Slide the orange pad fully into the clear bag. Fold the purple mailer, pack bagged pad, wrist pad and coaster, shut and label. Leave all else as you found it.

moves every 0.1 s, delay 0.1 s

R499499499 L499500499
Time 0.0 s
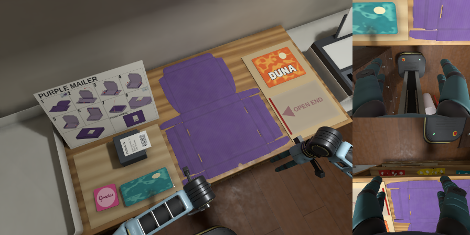C568 R605718297500600500407500463112t519434631i519566631m481566631r481434631e658674243 L513719263500600500593500537112t519566631i519434631m481434631r481566631e451674218

Rt500498499i500503499m500503499r500497499
Rt500490495i500511495m500511495r500489495
Rt500480489i500520489m500520489r500480489 L500499498
R500499498t500476484i500524484m500524484r500476484
Rt500481486i500520485m500520485r500480485
Ri500512490m500512490r500488490
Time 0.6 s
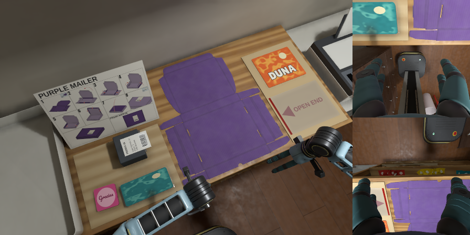C568 R604718297500600500407500463112t519412618i519586620m481586620r481414620e658674243 L513719263500600500593500537112t519566631i519434631m481434631r481566631e451674218

hold
hold
hold
R499499500501500500500
R495499504503499501500
R489498511507497502500
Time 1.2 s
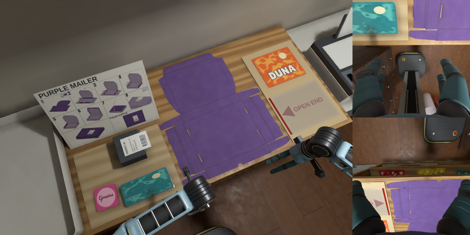C568 R604718297500600500407500463112t519406613i519594613m481594613r481406613e658674243 L513719263500600500593500537112t519566631i519434631m481434631r481566631e451674218

R480496521513494504500
R471492531519490505500
R460486540525486507500
R449478547531483509500
R438468551537479511500e486496516
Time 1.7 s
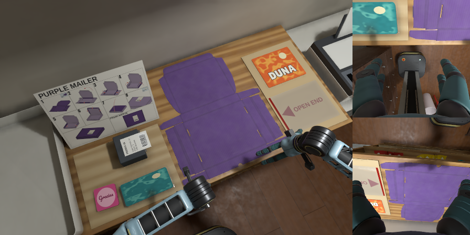C568 R594715310492597523412504452112t519406613i519594613m481594613r481406613e656674247 L513719263500600500593500537112t519566631i519434631m481434631r481566631e451674218

R427457551542476513500e485495517
R417446547546473515500e481493519
R410436539548472517500e480493519
R407431530548472521500e477494520
R409431520544472525500e477496519
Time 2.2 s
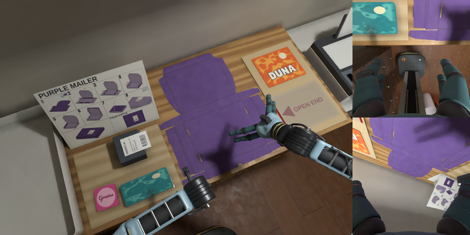C568 R561695332460565565431525432112t519406613i519594613m481594613r481406613e648672255 L513719263500600500593500537112t519566631i519434631m481434631r481566631e451674218

R416439511537473528500e476495518
R426452504528472531500e474497518
R438469498517471531500e475499516
R449488492507467528500e472501517
R460507484498464522500e473503515
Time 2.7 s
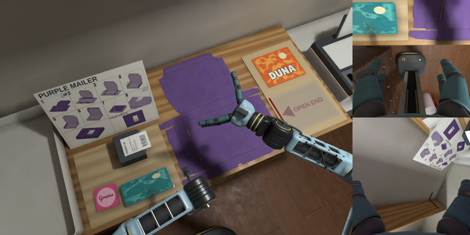C568 R527672337419510558447531421112t519406613i519594613m481594613r481406613e637669263 L513719263500600500593500537112t519566631i519434631m481434631r481566631e451674219

R469526474490459513500e471504515
R480543464484456502500e470504514
R492555456481454490500e468500513
R506566451480454475500e466498512
R520569453484457460500e463494511
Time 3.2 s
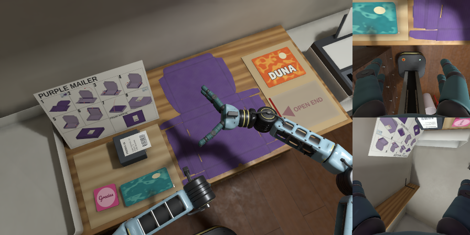C568 R516686324400506501499511401112t519406613i519594613m481594613r481406613e626669269 L513719263500600500593500537112t519566631i519434631m481434631r481566631e451674218

R532565464491465448500e463489509
R539552482500475444500e464486507
R542536501508485445500e467485504
R542521516514493449500e469485503
R540509525517499453500e471485501
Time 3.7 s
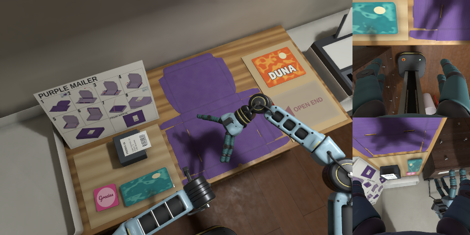C568 R530710313434566463538487409112t519406613i519594613m481594613r481406613e614665272 L513719263500600500593500537112t519566631i519434631m481434631r481566631e451673218

R538498530518503458500e473485499
R536490530518506463500e476486499
R533485529518508468500e480487498
R529483525516509473500e483490498
R525482521514508478500e484492499
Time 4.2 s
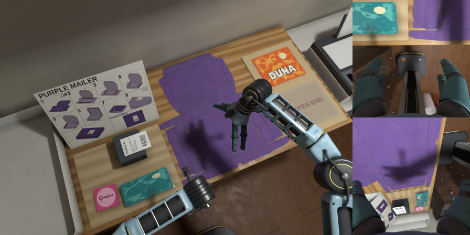C568 R547710326479597486526491404112t519406613i519594613m481594613r481406613e605659272 L513719263500600500593500537112t519566631i519434631m481434631r481566631e451674218

R520484516511507482500e486494498
R515487511509506487500e489495500
R509491506506504492500
hold
hold
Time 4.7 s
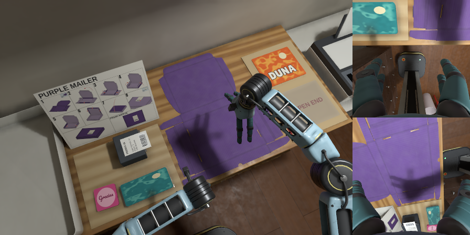C568 R554704333499600499516500401112t519406613i519594613m481594613r481406613e601656271 L513719263500600500593500537112t519566631i519434631m481434631r481566631e451674218

hold
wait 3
R500499497
hold
hold
hold
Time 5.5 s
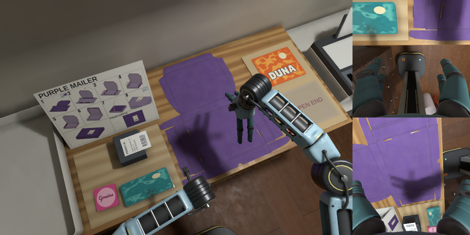C568 R555704333500600500516500401112t519406613i519594613m481594613r481406613e601656271 L513719263500600500593500537112t519566631i519434631m481434631r481566631e451674218

R500499498 L521491504500481500500t500493500i500507500m500507500r500493500
L541483508500462500500t500492501i500506502m500506502r500494502
L558477511501448500500t500485504i500524505m500524505r500476505
L563475512501444500500t500493499i500508499m500508499r500492499
L564474512501443500500t500492499i500506498m500506498r500494498
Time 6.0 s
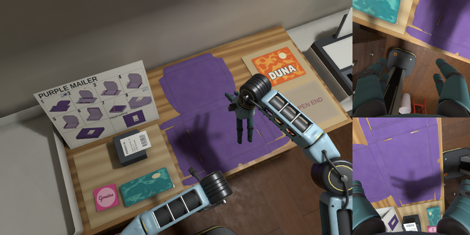C568 R555704333500600500516500401112t519406613i519594613m481594613r481406613e601656271 L526714266500600500570501572091t519555633i519447634m481447634r481553634e460671224

L563474512501443500500t500496498i500501497m500501497r500499497
L563474511501443500500t500491499i500507498m500507498r500493498
L559476510501446499500t500490499i500510499m500510499r500490499e564476503
L542483507501462499500t500489500i500511500m500511500r500489500e546479498
L521491503501479499500t500488500i500512500m500512500r500488500
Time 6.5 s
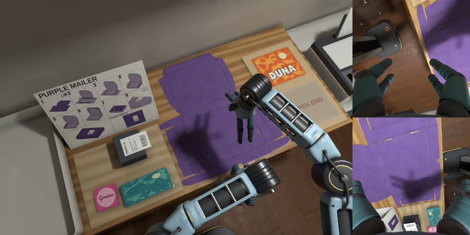C568 R555704333500600500516500401112t519406613i519594613m481594613r481406613e601656271 L552703271499600499495501600070t519542631i519456631m481456631r481544631e487662230

Lt500488500i500512500m500512500r500488500
Lt500488500i500512500m500512500r500488500
Lt500488500i500512500m500512500r500488500
Lt500489500i500512500m500512500r500488500
Lt500495500i500505500m500505500r500495500
